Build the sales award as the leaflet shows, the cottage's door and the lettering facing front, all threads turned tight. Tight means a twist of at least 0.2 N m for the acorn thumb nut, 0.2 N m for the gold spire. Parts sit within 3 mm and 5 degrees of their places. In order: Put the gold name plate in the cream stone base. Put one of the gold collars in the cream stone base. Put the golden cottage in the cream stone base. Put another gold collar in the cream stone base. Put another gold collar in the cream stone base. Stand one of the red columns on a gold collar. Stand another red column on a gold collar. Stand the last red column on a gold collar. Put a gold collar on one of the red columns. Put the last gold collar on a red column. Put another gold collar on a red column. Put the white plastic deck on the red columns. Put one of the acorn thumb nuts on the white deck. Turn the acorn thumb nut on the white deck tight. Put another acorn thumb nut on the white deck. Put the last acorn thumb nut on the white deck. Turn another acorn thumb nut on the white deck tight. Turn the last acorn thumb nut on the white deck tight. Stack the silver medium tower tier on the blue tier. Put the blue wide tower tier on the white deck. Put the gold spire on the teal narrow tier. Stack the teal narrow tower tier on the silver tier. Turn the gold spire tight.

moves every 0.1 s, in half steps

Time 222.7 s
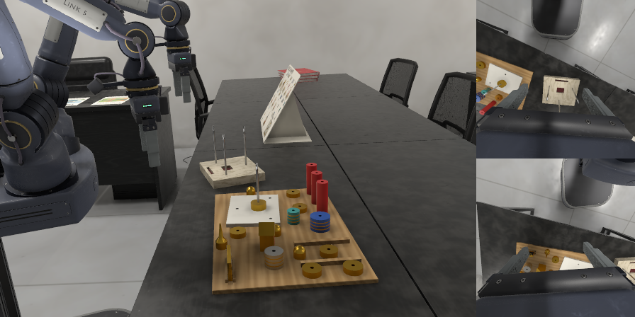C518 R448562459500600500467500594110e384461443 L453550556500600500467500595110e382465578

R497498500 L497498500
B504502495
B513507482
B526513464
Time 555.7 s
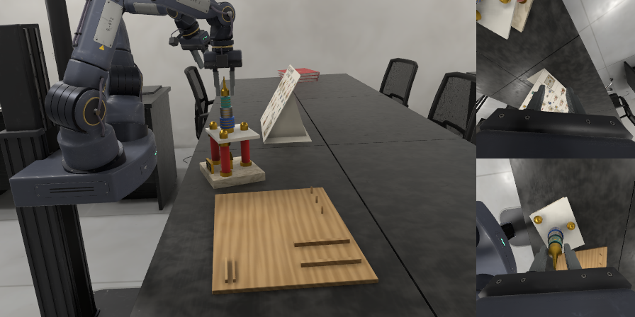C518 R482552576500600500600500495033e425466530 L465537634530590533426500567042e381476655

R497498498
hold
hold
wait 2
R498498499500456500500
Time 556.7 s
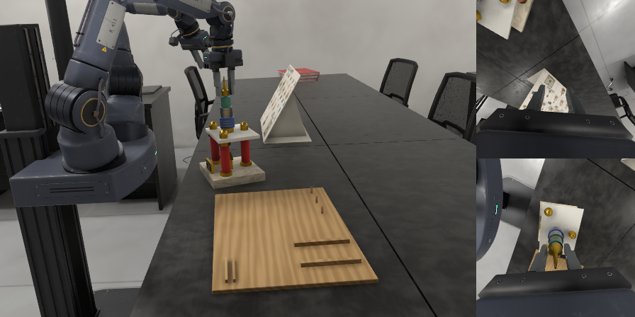C518 R482552576500600500581500559033e429466525 L465536634530590533426500567042e381476655

R498498499500390500500
R498498499502388501500
R498498499502388501500
R497498498500388500500
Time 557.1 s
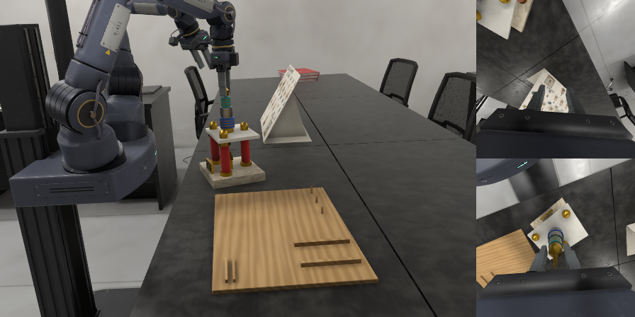C518 R482552576500600500515500599033e433467520 L465536634530590533426500567042e381476655

R497498498500390500500
R497498498500388500500
R500498497500390500500
R498498496500388500500
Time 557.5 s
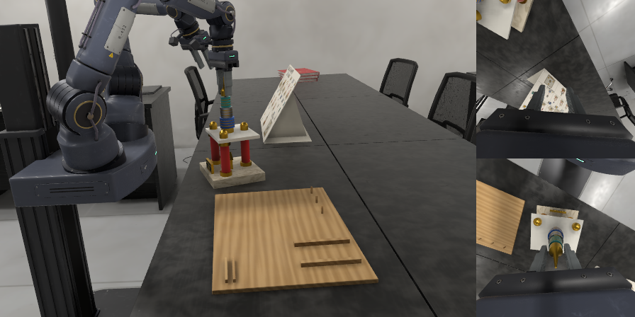C518 R482552576500600500441500581033e438469516 L465536634530590533426500567042e381476655

R497498498500388500500
R497498498500390500500
R498498499500390500500
R498498499500388500500
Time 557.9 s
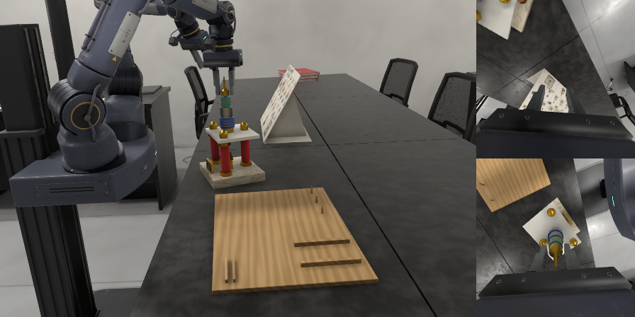C518 R482551576500600500401500515033e442471512 L465536634530590533426500567042e381476655

R498498499500390500500
R497498498500390500500
R497498498502390501500
R498500499502390501500
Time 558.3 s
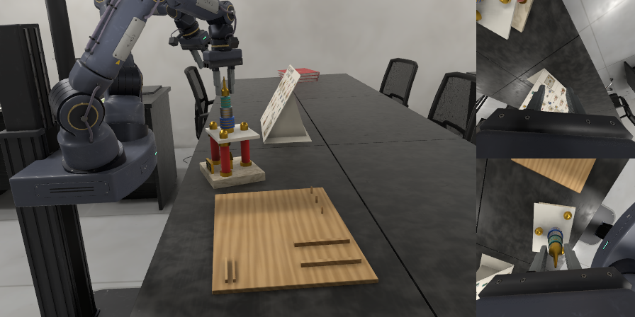C518 R482551576500600500414500449033e446474509 L465536634530590533426500567042e381476655

R500498497500388500500
R498498499500386500500
R497498498500390500500
R497498498500390500500
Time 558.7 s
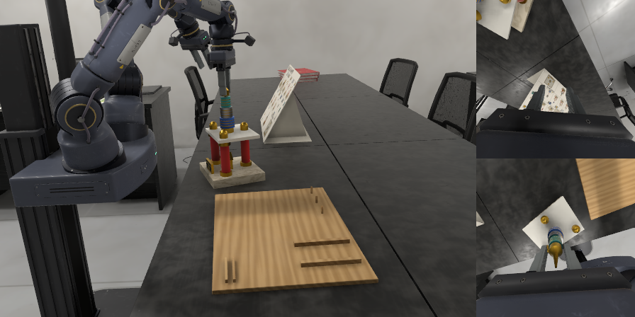C518 R482551576500600500485500401033e451477506 L465536634530590533426500567042e381476655

R497498498500388500500
R498500499500388500500
R500498497500394500487
R498498499502432501500
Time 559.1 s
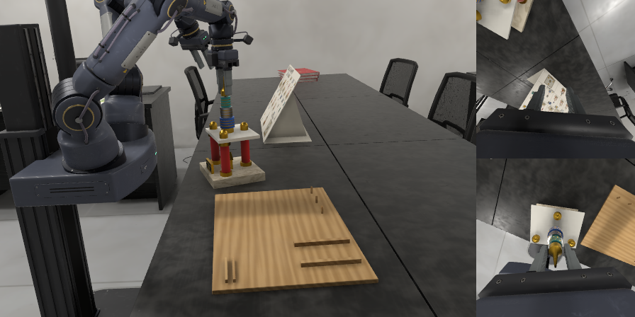C518 R482551576500600499559499419033e455481504 L465536634530590533426500567042e381476655

R498498499502480501500
R497500498500540500500
R497500498498588499500
R498498496498616499500
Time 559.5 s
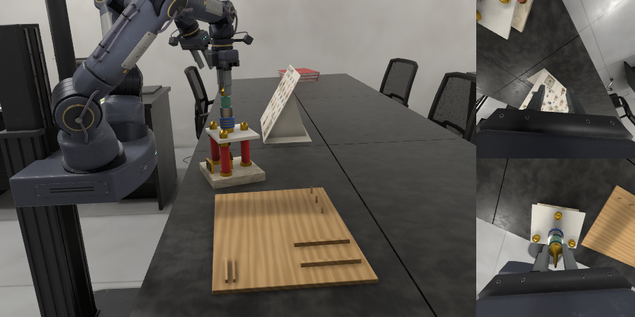C518 R482551576499600500553500415025e454480504 L465536634530590533426500567042e381476655

R498498496498620499500e480482510
R500498497498618499495
R500498497498616499500
R500498497498620499500
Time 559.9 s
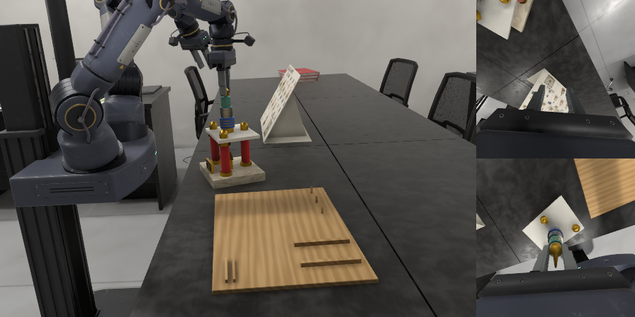C518 R482551576499600500462500408025e450476507 L465536634530590533426500567042e381476655

R500498497498618499500
R500498497498618499500
R500498497498620499500
R500498497500620500500
